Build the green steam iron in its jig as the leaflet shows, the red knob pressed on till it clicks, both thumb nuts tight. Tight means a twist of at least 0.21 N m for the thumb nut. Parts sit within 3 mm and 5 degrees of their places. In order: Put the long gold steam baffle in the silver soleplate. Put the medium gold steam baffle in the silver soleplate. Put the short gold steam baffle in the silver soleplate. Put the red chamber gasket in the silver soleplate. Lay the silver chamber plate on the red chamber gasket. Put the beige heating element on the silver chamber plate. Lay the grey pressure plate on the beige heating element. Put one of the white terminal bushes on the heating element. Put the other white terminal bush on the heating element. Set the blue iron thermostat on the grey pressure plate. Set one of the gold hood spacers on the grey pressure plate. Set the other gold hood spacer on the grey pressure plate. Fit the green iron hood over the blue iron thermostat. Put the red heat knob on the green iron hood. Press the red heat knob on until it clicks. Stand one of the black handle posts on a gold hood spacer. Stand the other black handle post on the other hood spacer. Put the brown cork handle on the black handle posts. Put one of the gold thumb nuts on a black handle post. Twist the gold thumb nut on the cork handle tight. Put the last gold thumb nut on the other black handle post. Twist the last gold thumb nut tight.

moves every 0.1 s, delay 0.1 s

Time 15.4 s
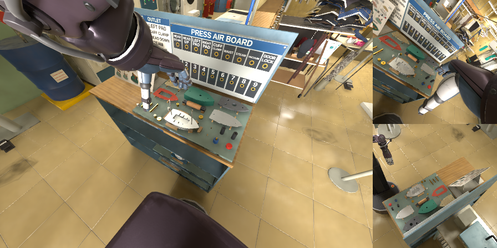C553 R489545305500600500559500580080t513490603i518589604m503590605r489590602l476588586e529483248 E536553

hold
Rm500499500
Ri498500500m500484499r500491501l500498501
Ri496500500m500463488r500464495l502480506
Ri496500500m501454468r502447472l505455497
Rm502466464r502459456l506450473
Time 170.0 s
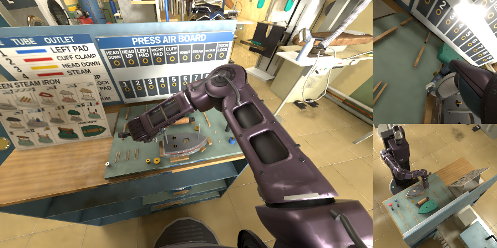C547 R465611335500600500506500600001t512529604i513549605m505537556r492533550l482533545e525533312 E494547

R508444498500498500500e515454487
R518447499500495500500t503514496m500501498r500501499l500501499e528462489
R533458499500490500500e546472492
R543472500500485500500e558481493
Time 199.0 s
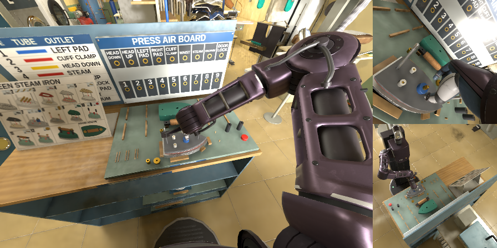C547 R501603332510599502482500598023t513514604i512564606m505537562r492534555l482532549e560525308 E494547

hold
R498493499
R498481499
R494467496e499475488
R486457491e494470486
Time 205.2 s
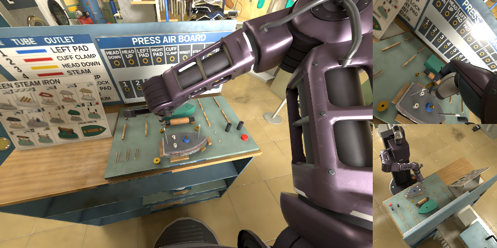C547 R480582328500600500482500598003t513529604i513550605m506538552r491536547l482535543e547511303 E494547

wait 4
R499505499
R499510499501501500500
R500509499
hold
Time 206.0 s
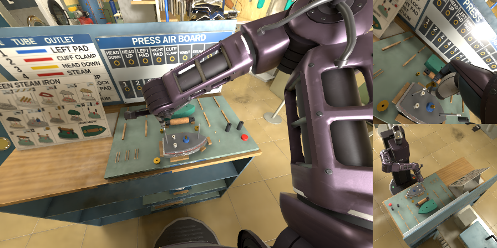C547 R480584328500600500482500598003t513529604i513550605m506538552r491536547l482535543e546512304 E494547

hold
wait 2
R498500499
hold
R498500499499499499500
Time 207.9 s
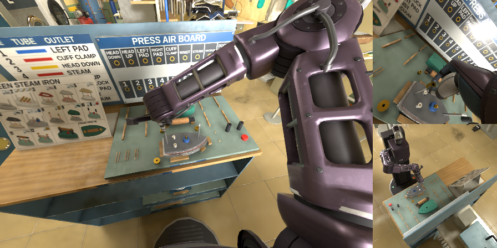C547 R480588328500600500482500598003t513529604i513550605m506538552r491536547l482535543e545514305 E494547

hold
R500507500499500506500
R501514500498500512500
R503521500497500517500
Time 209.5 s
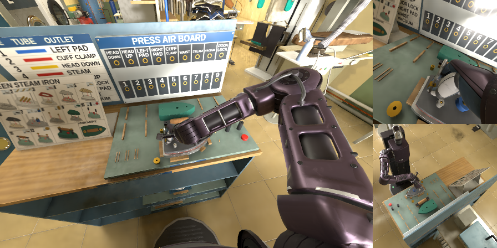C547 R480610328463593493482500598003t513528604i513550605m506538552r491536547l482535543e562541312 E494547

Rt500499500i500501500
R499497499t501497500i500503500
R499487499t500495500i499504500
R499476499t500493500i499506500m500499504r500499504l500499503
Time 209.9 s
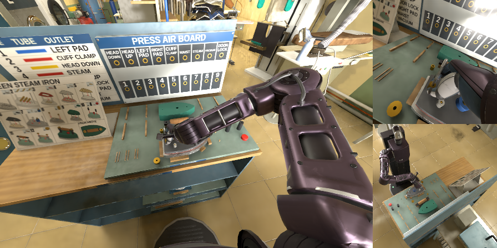C547 R480609328463593493482500598008t513525604i513554606m506538552r491536547l482535543e562540312 E494547

R498470499501500496500t500495500i500504500m500499503r500499503
R497470499502500491500t500498500m500499506r500498506l501498505
R496475498503500486500m500500504r500500503l500500503e476461494
R496481498503500483500r500500503l500500502
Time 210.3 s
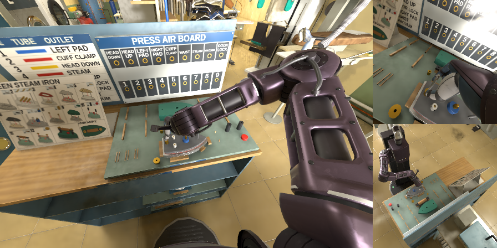C547 R480598328473596495482500598014t513521604i513558606m506536558r491534553l482533547e558528310 E494547

R497484498503500482500m500500502l500500501
R497486498503500483500r500499502l501500501
R497488499503500486500m500500502r500500501
R497491499502500489500r500500501l500500501
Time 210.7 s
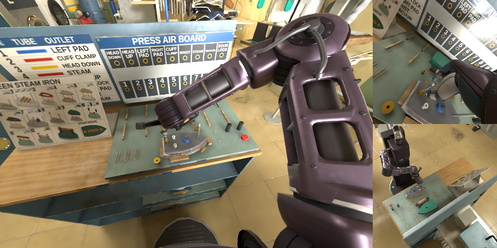C547 R480593328494600499482500598014t513521604i513558606m506536560r491534554l482533549e547518307 E494547

R498495499501500493500m500500502r500500501
R499498499
hold
hold
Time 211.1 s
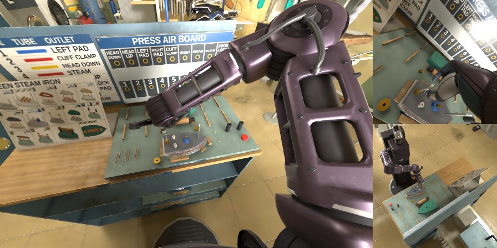C547 R480592328501600500482500598014t513521604i513558606m506536562r491534555l482533549e544516306 E494547

R497487503t500498500i500502500
R494477509500501500500
R489479521500506500500
R484491533500512500500
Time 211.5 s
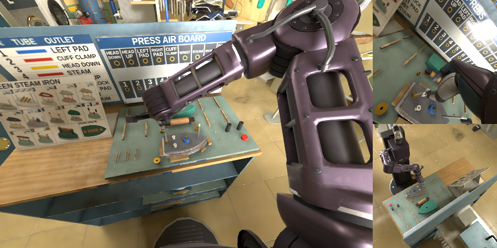C547 R478585332500600500485500599016t513519604i513560606m506536562r491534555l482533549e544514305 E494547

R479508541500516500500e467514507
R479522543501517500500
R482537536501512500500
R488547525
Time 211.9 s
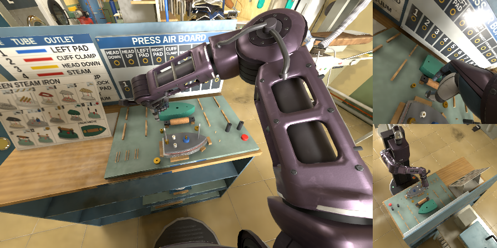C547 R471592347501600499505501600017t513519604i513560606m506536562r491534555l482533549e531521309 E494547

R494553513e489544515
R498552505e494543513
R499542500501501501500
R499528499
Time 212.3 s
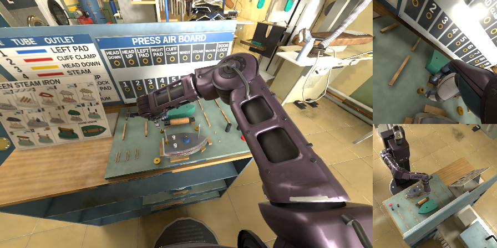C547 R469612351500600499506501600017t513519604i513560606m506536562r491534555l482533549e527537313 E494547

R499513498
R500505498
hold
hold
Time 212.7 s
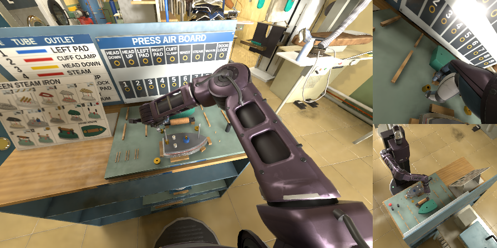C547 R469615351500600500507500600017t513519604i513560606m506536562r491534555l482533549e527539314 E494547

hold
hold
R500506499e502509502
R501512499e505516503
R501515499e504518503
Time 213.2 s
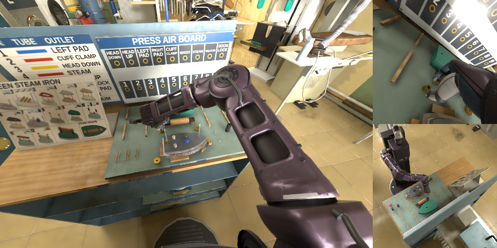C547 R470617351500600500507500600017t513519604i513560606m506536562r491534555l482533549e528542314 E494547

R500513499
R500508499
hold
hold
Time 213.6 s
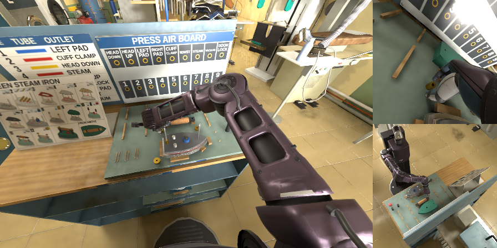C547 R470621351500600500507500600017t513519604i513560606m506536562r491534555l482533549e528545315 E494547

hold
Rt500506500i500494500l501499501
hold
Rt500505500i500494500
Rt500504500i500494500
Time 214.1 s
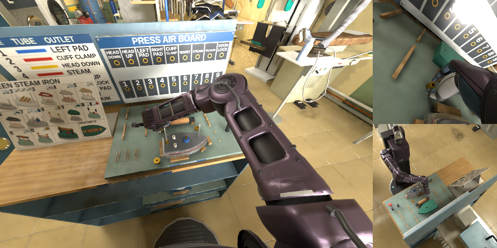C547 R470621351500600500507500600008t513524605i513554606m506536562r491534555l482532550e528545315 E494547

Rt500504500i501494500
Rt500504500i501493500
Rt500503499i501495498
Rt501509497i502489496m500500499r500500499l500501498
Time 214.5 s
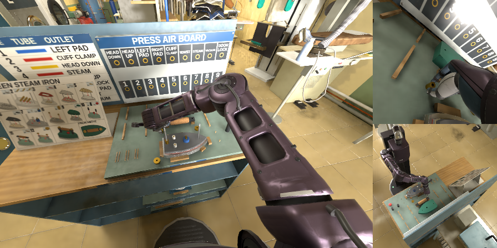C547 R470620351500600500507500600005t513526605i513550606m506536562r491534555l482532550e528545315 E494547

Rt502516494i503484493m500500497r500500497l501500498
Rt502519493i503483493l501500498
R500497499i502482492m500500497r500500498l501500498
R500493499m500500497r500500498l500500498
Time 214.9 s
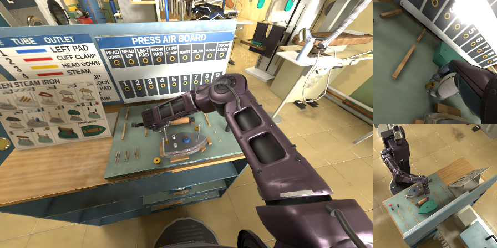C547 R470620351500600500507500600001t511528604i520549606m506536559r491534553l483533548e528545315 E494547

R500486499t505516495i497482492r500500498l500500498
R500477498t507516495i496482492m500500497r500500498l500500498
R507469495500498500500
R521464490500496500500t507518494m500500498r500500498l500501498
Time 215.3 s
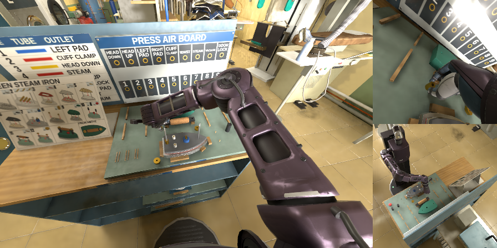C547 R471613351500600500506500600002t511528604i519548606m506537555r492534551l482533545e531540314 E494547

R535463486500494500500
R543464483500494500500t507518493i497481491m500501498r500501498
R546466482500493500500
R546467481499493499500t507517493l500501499
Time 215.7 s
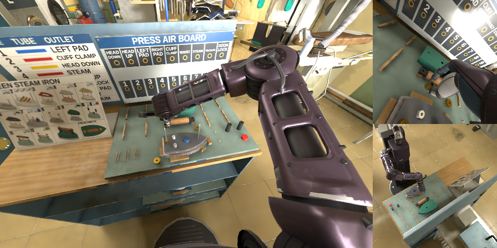C547 R486599345499600501498499600003t514527604i517549606m506537553r492534548l482534544e549528312 E494547

R545468481499493499500i500482492r500501499
R545468480499493499500e556478474
R545468481500493500500t500518494i502483493e554482470
R543469482500493500500
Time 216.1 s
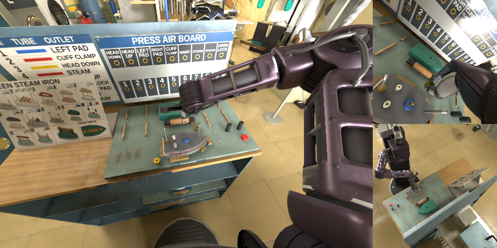C547 R504586338500600501488499599002t520528604i513549605m506537553r492535548l482535543e571520302 E494547

R534478486499494499500t496516494r500501499
R521491490499496499500
R509501495
hold
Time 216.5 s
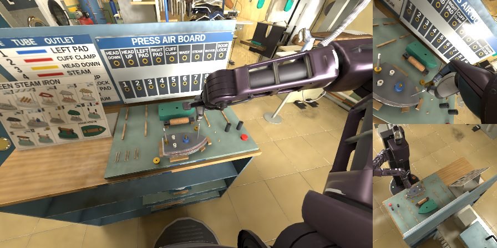C547 R514581334500600500482500598002t519528604i513549606m506537553r492536547l482535543e582520295 E494547

hold
Rt496516494
hold
hold
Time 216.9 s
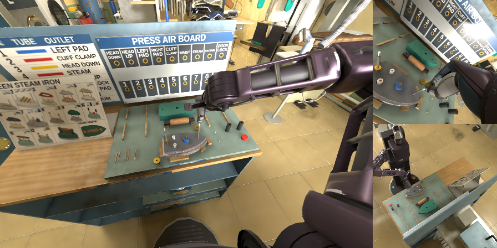C547 R514582334500600500482500598003t516528604i513549606m506537553r492536547l482535543e582520295 E494547

hold
hold
R499502500
R500505500
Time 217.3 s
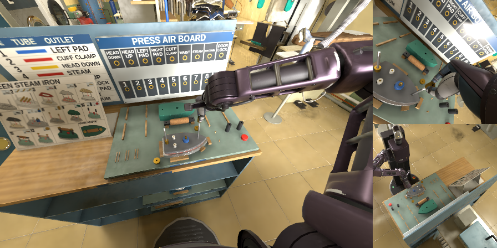C547 R514582334500600500482500598003t515528604i513549606m506537553r492536547l482535543e582520295 E494547

R501507500
R501506500
R501504500i503481492
hold
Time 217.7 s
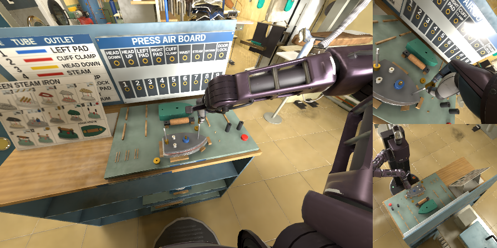C547 R515584334500600500482500598003t514528604i516549606m506537553r492536547l482535543e583521295 E494547

hold
hold
Rt508516495i495483492
hold
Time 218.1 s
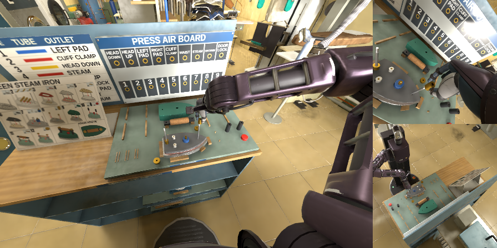C547 R515585334500600500482500598001t508529603i519547606m506537553r492536547l482535543e583522295 E494547

Rt511516494
Ri503484493
hold
R498500500t499518494
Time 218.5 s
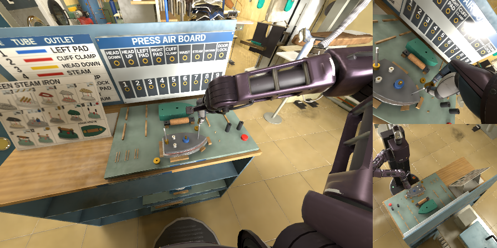C547 R515585334500600500482500598003t519528604i513548606m506537553r492536547l482535543e583522295 E494547

R497501500
R497501500t496517494
R497501500
hold
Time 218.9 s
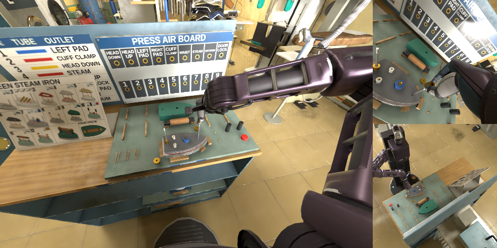C547 R514585335500600500482500598003t517528604i513549606m506537553r492536547l482535543e582522296 E494547

Ri504482492
hold
hold
R499502499t498516494
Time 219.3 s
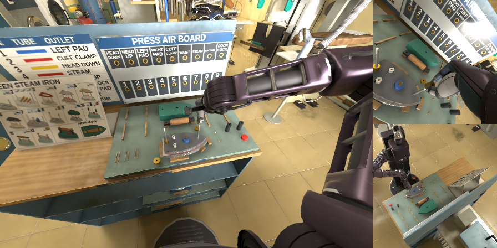C547 R514585335500600500482500598003t516528604i513549606m506537553r492536547l482535543e582522296 E494547

R499504499
R499506499
R500507499
R500507499
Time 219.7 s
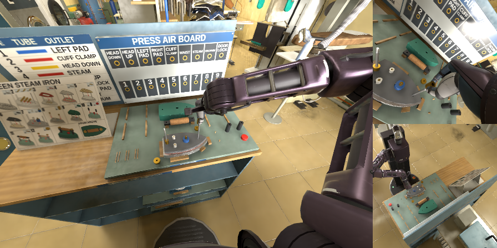C547 R514586335500600500482500598003t515527604i513549605m506537553r492536547l482535543e582523297 E494547

hold
hold
hold
hold
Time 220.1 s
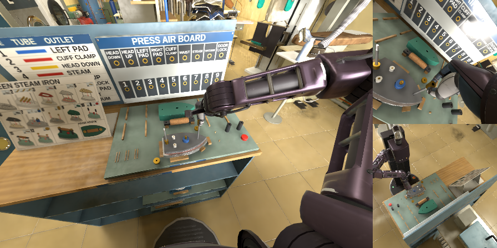C547 R514588335500600500482500598003t513527604i513549605m506537553r492536547l482535543e582523297 E494547

R500507500499500506500
R501515500498500512500
R503522500497500517500
R502524500497500519500
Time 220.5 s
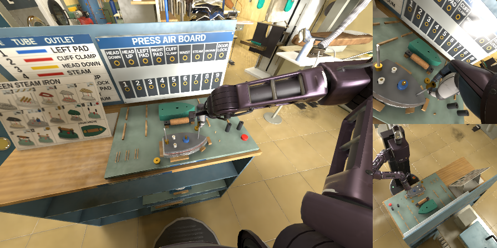C547 R514593335487599498482500598003t512527604i514549605m506537553r492536547l482535543e587530296 E494547

R502524500497500520500
R502525500497500518500
R501529500498500512500e511525495
R500531500499500506500
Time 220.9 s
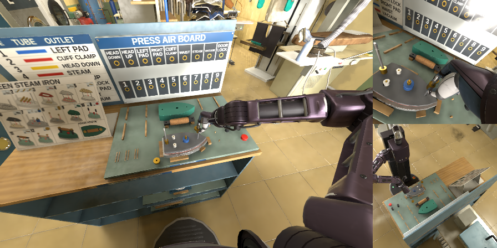C547 R514603335465593494482500598003t512527604i514548605m506537553r492536547l482535543e595542293 E494547

R499527499t503518494i503483493
R499518499
R499509499
hold
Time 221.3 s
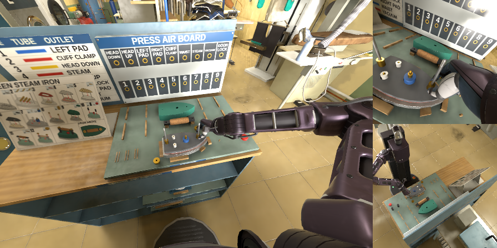C547 R515611335463593493482500598003t511527604i516548605m506537553r492536547l482535543e595546293 E494547

Rt505518494
hold
Rt506518494
Rt503509497i499490496
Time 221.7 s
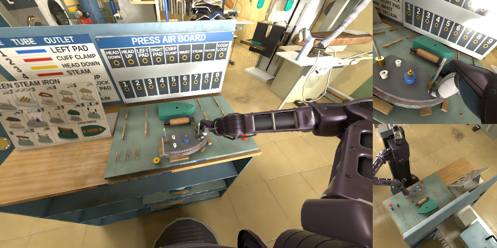C547 R515611335463593493482500598003t511528604i516549606m506537553r492536547l482535543e595547293 E494547

R499500500t499500500i500499500
Rt499498500i500502500
Rt500497500i501504500
R499493499t501494500i500508500m500499502r500500501l500500501
